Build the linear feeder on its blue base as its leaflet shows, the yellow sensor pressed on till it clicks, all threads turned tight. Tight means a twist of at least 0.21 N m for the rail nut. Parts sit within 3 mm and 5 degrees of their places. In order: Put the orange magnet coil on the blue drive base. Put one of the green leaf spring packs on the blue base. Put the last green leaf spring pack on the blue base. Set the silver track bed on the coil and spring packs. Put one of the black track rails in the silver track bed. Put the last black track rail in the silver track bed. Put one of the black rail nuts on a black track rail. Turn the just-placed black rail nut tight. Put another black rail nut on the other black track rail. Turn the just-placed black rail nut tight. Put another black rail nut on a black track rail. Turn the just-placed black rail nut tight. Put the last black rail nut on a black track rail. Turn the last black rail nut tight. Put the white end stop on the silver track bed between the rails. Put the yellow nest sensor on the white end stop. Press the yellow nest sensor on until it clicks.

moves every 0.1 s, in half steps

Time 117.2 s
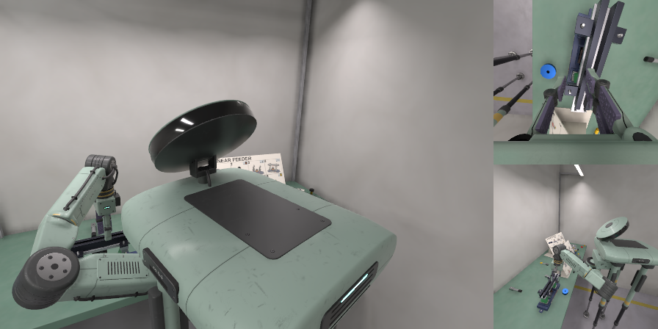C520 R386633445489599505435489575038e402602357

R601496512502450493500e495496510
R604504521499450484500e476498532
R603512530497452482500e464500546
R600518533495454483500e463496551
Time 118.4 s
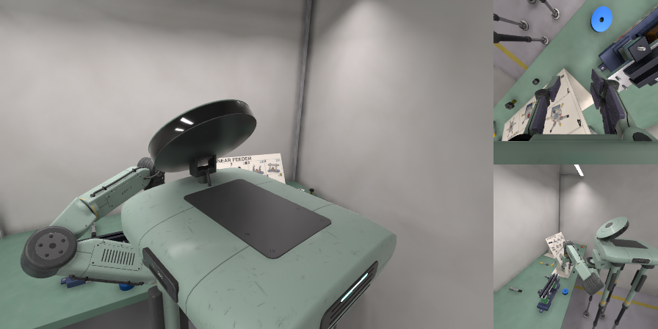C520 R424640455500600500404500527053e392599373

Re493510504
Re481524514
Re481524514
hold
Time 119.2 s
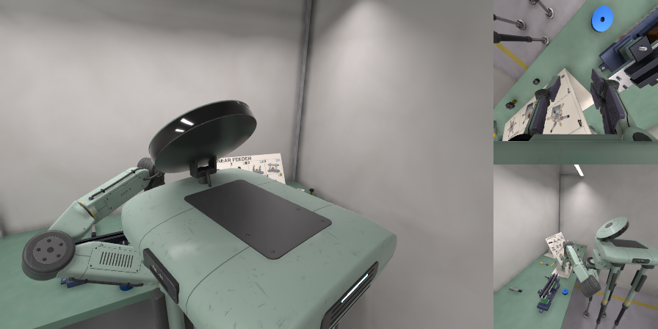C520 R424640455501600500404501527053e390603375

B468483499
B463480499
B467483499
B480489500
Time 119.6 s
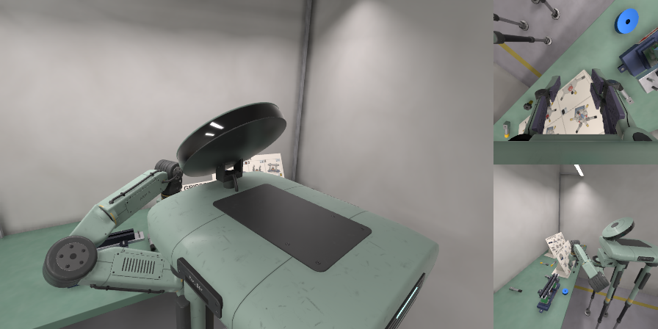C520 R441640449500600500404500527053e405603370

hold
hold
hold
hold
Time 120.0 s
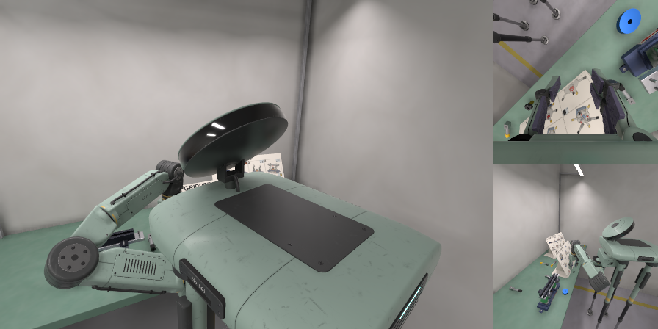C520 R441640449500600500404500527053e407603369

hold
hold
hold
hold
R512502507500496500500
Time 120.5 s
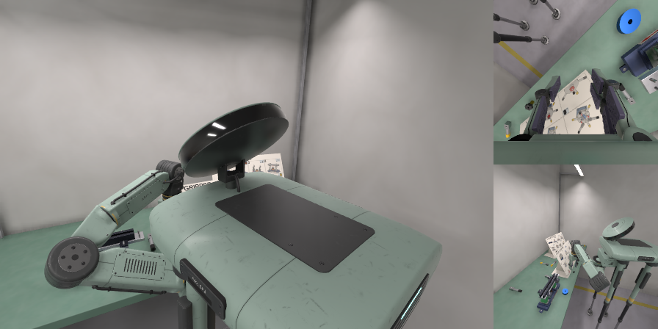C520 R441640449500600500404500527053e407603369

R529506514500490500500
R554512528500478500500e500466542
R575516540500466500500e485472577
R589516549500456500500e480476608
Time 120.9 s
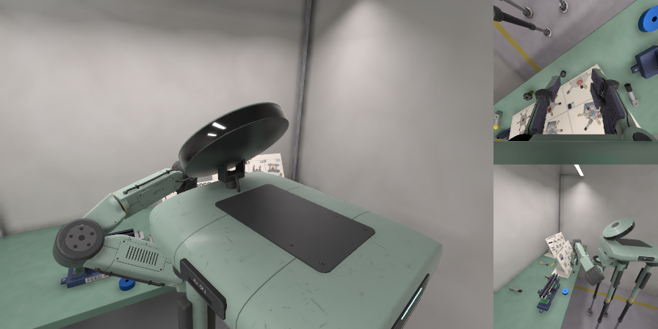C520 R454643456500600500400500508053e406597379

R597516553502448499500e486474623
R601516553502442499500e497470630
R603518553502440499500e509472635
R599524554501442498500e518480632
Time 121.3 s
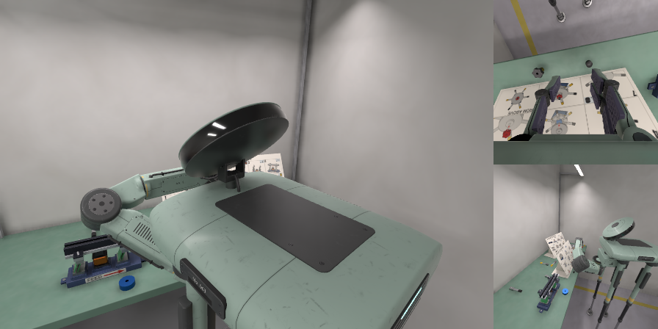C520 R476647467499600500406499467053e406590406

R597530553501446498500e525490632
R589534547503454497500e526506630
R579538541502462499500e524522624
R559532530501474498500e519532599
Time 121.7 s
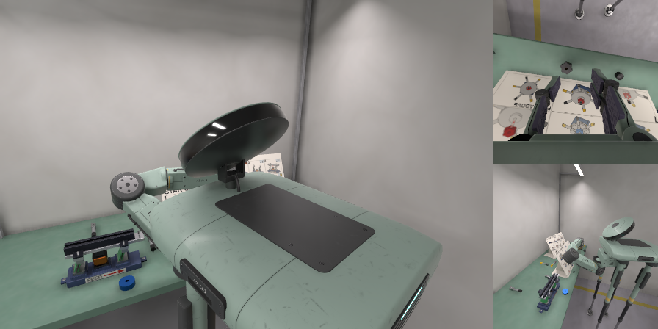C520 R493654476499600500421499439053e412590434

R535522519501484498500e511532564
R517512509e501522533
Re499510511
hold
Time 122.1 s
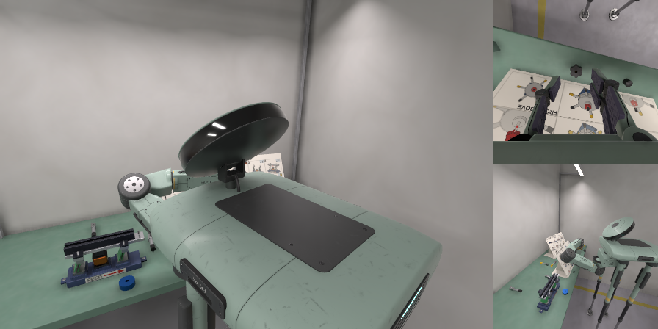C520 R497656478500600500424500435053e413594443

hold
hold
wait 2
R500510500500500500496e498512507
R500522500500500500490e494526516
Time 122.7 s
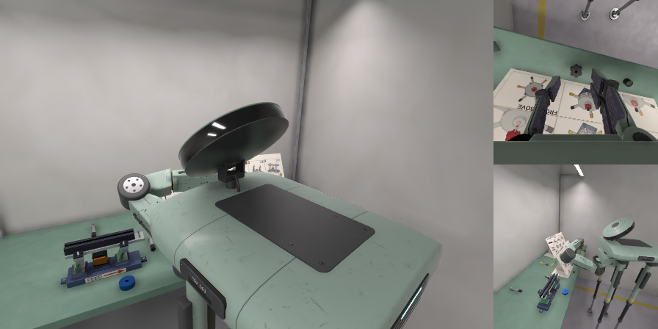C520 R497657478500600500424500435051e413595443

R499538498e491542526
R500548500500498500494e489554533
R500548500e491560534
R500542500e492560529
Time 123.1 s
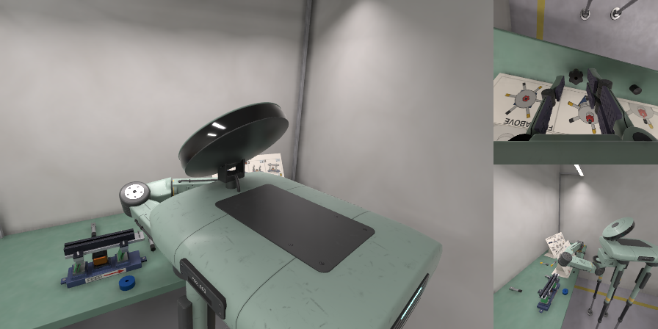C520 R497666478500600500424500435039e411606450

R500528500e495540518
R500514500
R500504500
hold
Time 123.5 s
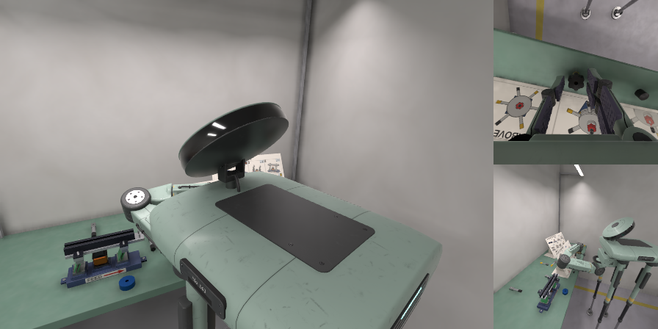C520 R497670478500600500424500435039e410611452

hold
R498500501500500500461
hold
R500500500
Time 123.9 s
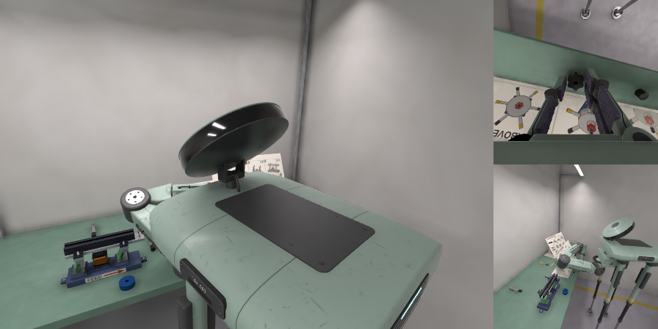C520 R496670478500600500424500435028e410612452

hold
hold
hold
hold
hold
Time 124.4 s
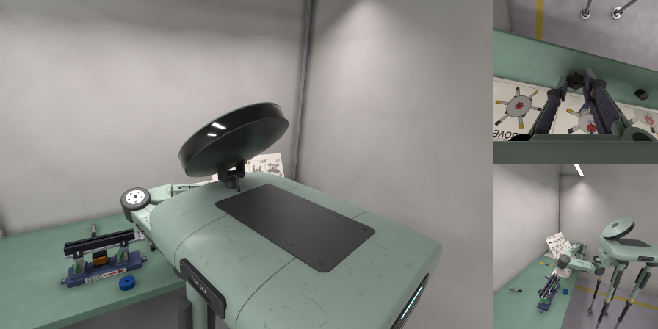C520 R497670478500600500424500435026e410611452

R500492500
R498482499
R485462492500494500500
R470444484500486500500
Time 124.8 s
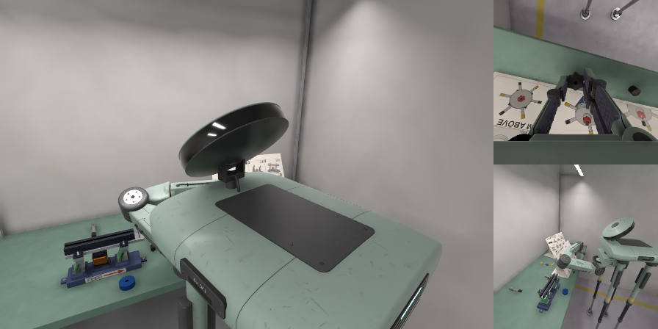C520 R495664477500600500426501432026e409610450

R450430471500474500500
R430426462500466500500
R415432459498458501500
R406438457496450501500
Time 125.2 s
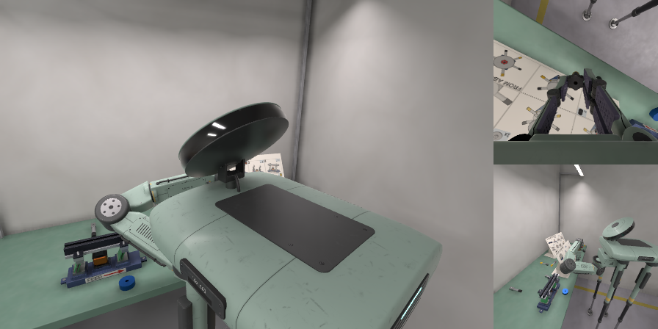C520 R479649469501600501447501415026e401607431

R401446461496444501500
R394450465499440502500
R389454470499436502500
R389460477501436502500e506494379
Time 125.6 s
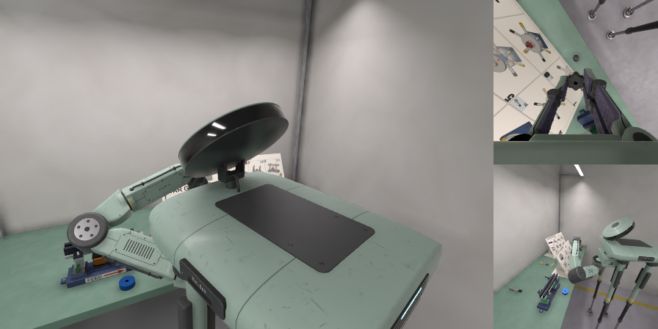C520 R457639463500600501488501401026e397608405

R383462485505432503500e526472369
R381464492511432507500e534468382
R379466498518432511500
R381472506522436517500
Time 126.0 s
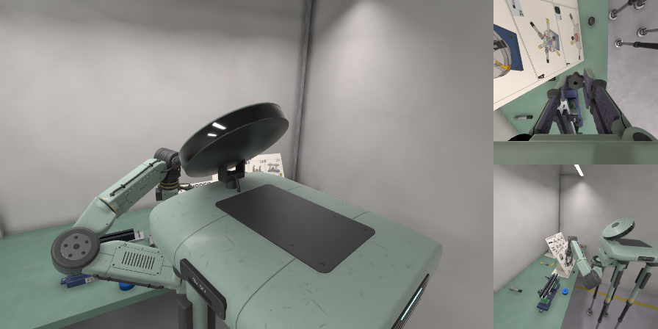C520 R435632461495600507530508405026e402604380

R379476513524438518500
R378480517521440515500
R378488517511444503500
R378496517499448490500
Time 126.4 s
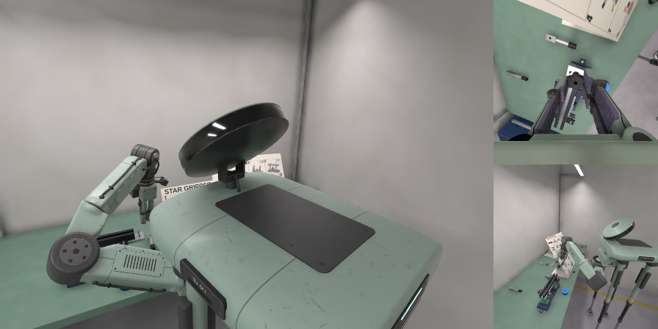C520 R406628465484598514570521432026e405603373

R385506513487456479500
R397514510484464474500
R421518507486474479500e488498543
R449520505490484488500e493500525
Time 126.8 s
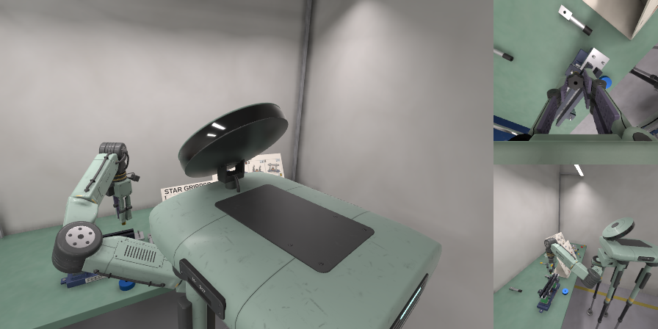C520 R387631467499600501586501449026e402602382

R478518502
R494516502
R498512501
R498506501
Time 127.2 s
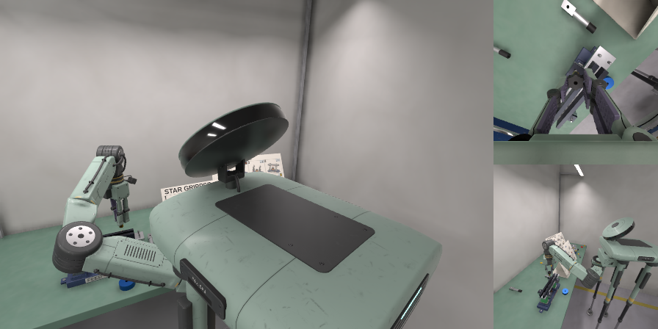C520 R385633467499600500587501450026e402603383

R500504500
hold
R500500500
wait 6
R500502500
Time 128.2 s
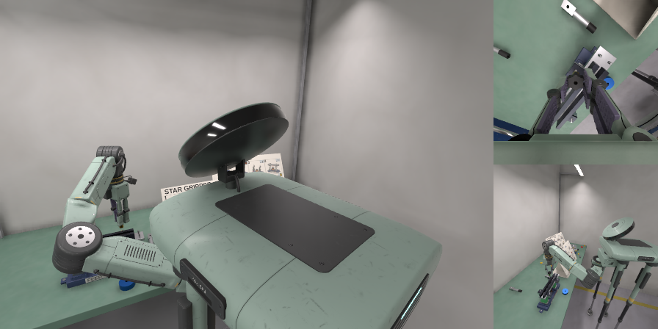C520 R385634467500600500587501450026e402603383

R500506500
R500508500
R500510500
R500512500
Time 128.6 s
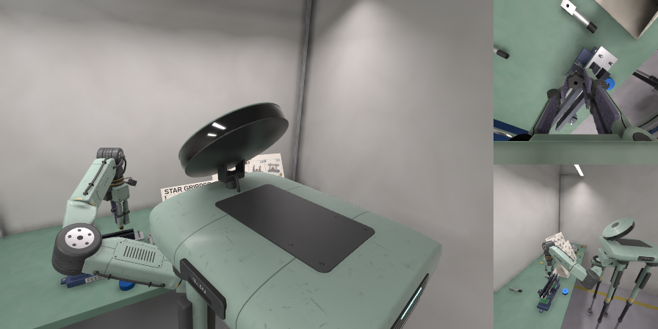C520 R385636467500600500587501450026e401604383

R500512500
R500512500
R500512500
R500512500
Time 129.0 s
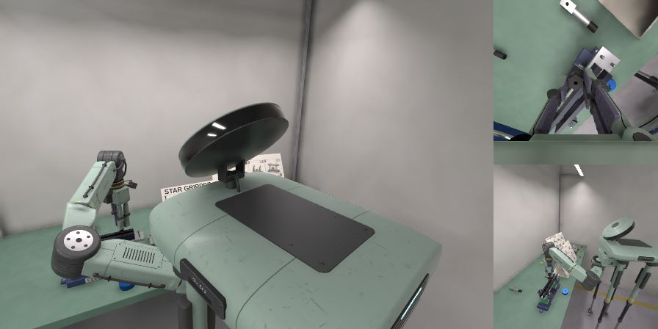C520 R385638467500600500587501450026e401606382

R500508500
R500504500
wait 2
R500506500500548500500
R500506500500596500500e496508501
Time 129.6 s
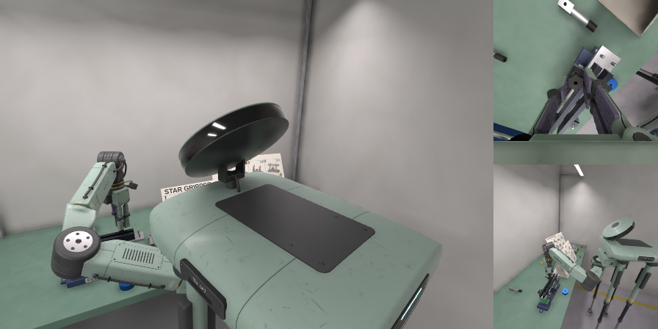C520 R385639467500600500585501447026e400607382

R500506500500618500500e498506501
R500506500500622500500e501498498
R500506500498622501500e498506501
R501506498498618501500e501498498
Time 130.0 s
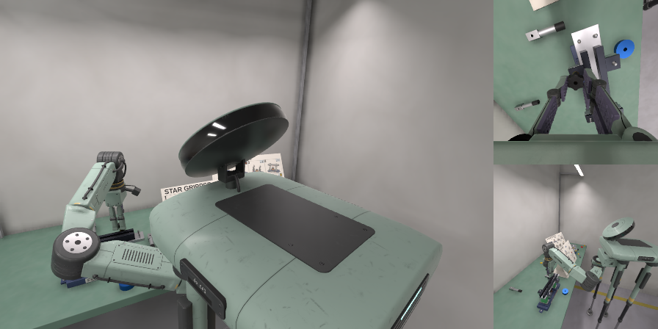C520 R385639467500600501506501400026e400607383

R501506498498620501500e498506501
R501506498498620501500e501500496
R501506498498622501500e498504501
R501506496498620501500e501498498
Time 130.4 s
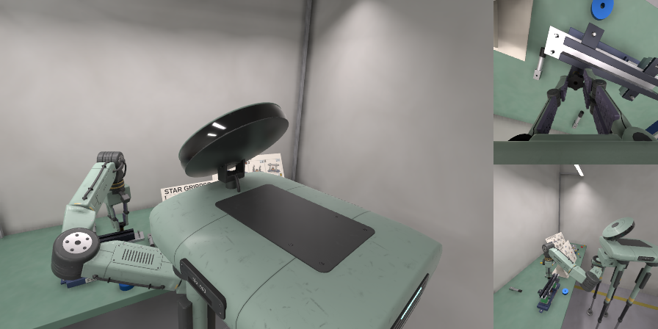C520 R385639467500600501427501431026e400608383

R501506496498620501500e498506501
R501506496498622501500e501498498
R499506496499620502500e498506499
R499504496499620502500e501500496
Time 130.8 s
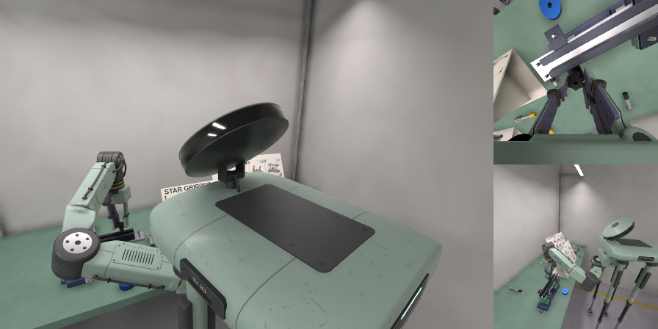C520 R385639467500600501401500511026e400608383

R499504496499620502500e499504498
R499504496499620502500e503496495
R497504497499620502500e499504498
R497504497499618502500e503498495
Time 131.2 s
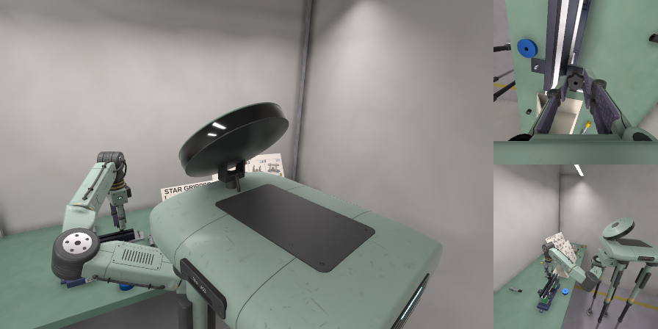C520 R386639467500600501436500577026e400608383

R497504497499618502500e501500498
R497504497501620502500e503494495
R497504497501620502500e499502498
R497504497501622502500e501498498
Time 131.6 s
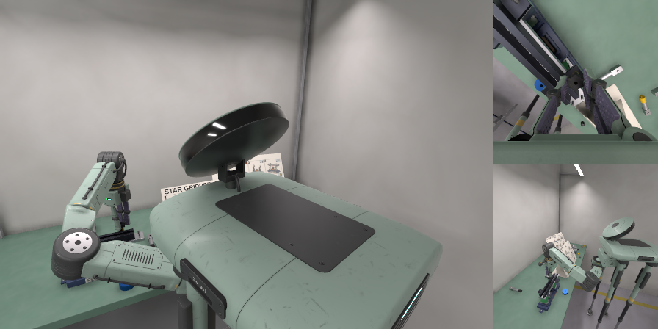C520 R386639467500600500528499596026e400608383

R496504499501622502500e496510501
R496504499501614502500
R498504499501570502500e491522505
R498504499501528502500
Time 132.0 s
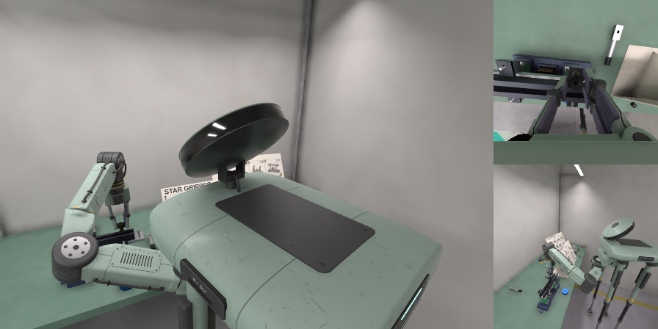C520 R386639467500600500585500552026e398611383

hold
hold
R498504501500500500511
hold
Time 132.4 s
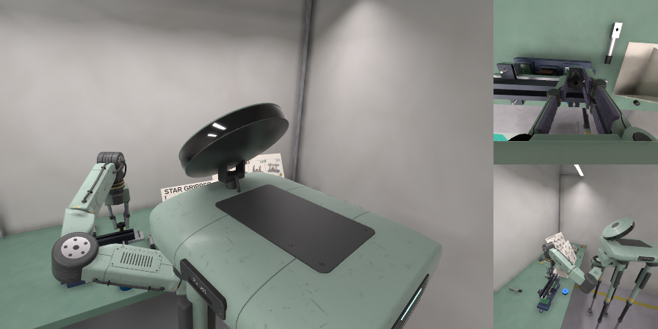C520 R386639467500600501586499550027e398611383

hold
hold
R499500498500492500500
R500500500500452500500e507482496
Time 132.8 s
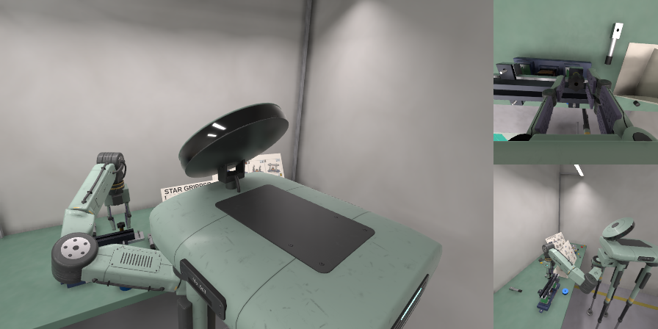C520 R385639467500600501585499552037e398611383

R500500500500408500500
R500498500500386500500e518460490
R500500500500384500500e522456489
R500500500500382500500e523454493
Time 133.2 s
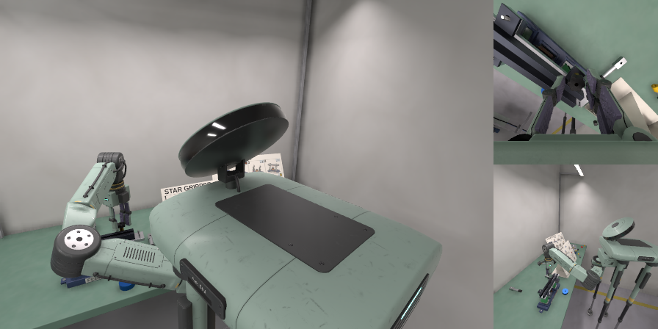C520 R385639467500600500526500596037e402603381

R500500500500382500500
R500498500500382500500e508486498
R500498500502380499500e500500500
R500500500502384499500e501498498
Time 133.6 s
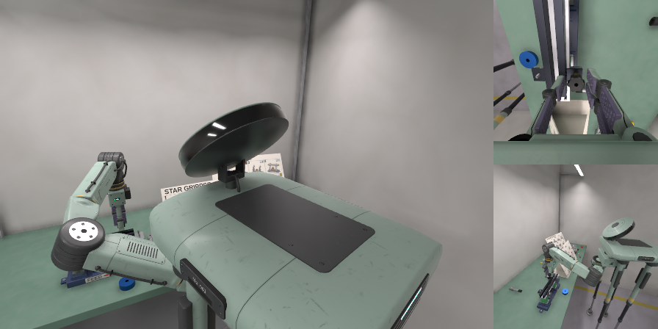C520 R385639467500600500444500583037e404599381

R500500500500380500500e498502501
R500500500500378500500
R500500500502380499500e499502502
R500500500499382498500e498506501
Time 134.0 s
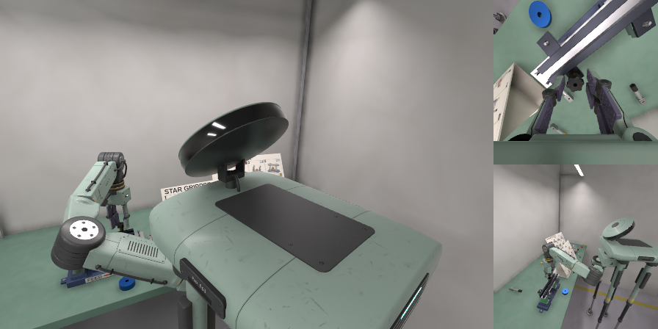C520 R385639467499600500400499509037e404599381

R500500500499382498500e499502502
R500500500500380500500e498502501
R500500500500380500500
R500500500502382499500e500502500
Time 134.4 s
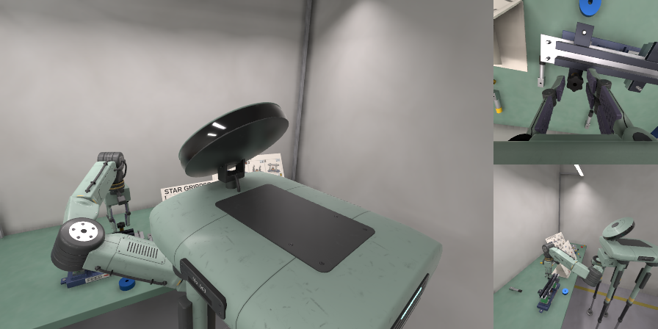C520 R385639467500600500429500430037e405598381

R500500500500380500500e499504498
R500500500500380500500e498504501
R500500500500384500500e498502501
R500500500500382500500e501498498
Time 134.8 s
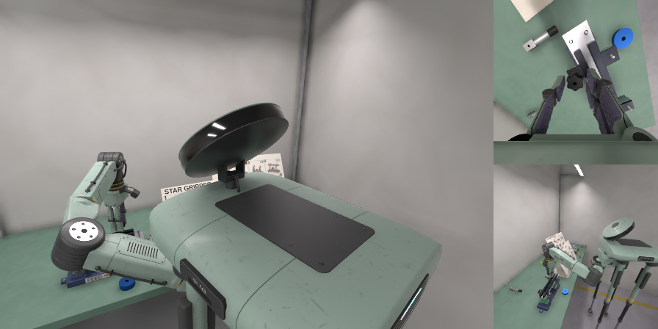C520 R385639467500600500507500400037e404599381

R500500500500380500500e498502501
R500500500500382500500e502498499
R500500500502390499463e498506499
R500500500502428499500
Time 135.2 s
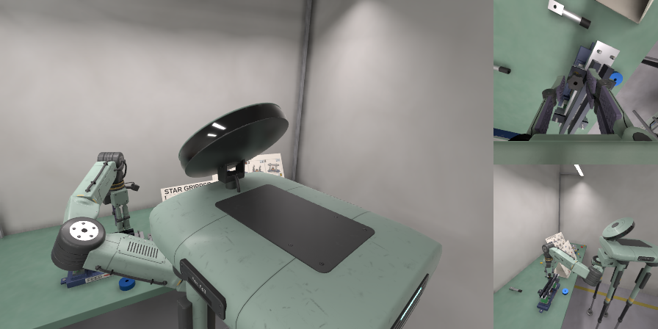C520 R385639467500600500581500441037e404599381

hold
R500500500
hold
hold
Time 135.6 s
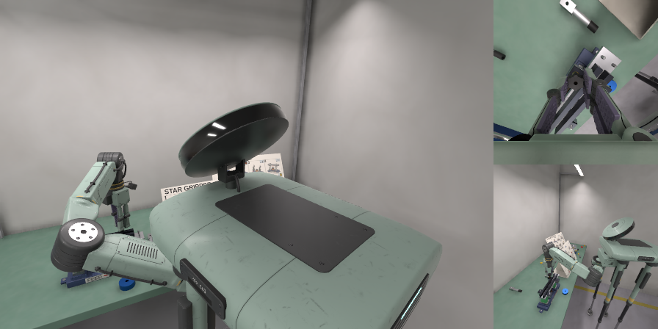C520 R385639467500600501587500450026e404599380

hold
hold
R500500500498548501500
R500500500498596501500
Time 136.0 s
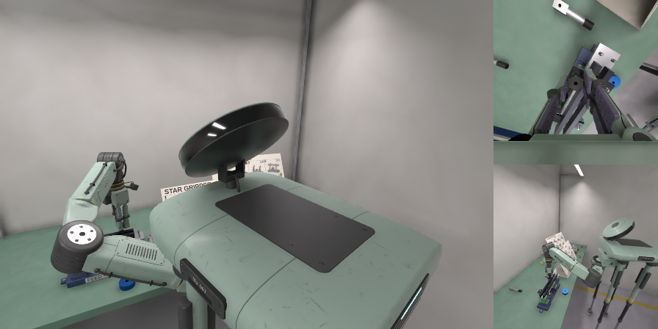C520 R385639467500600500580500440026e403601381

R500500500500618500500e478544509
R500500500500620500500
R502500499498620501500e493512506
R502498499500618500500e498504501
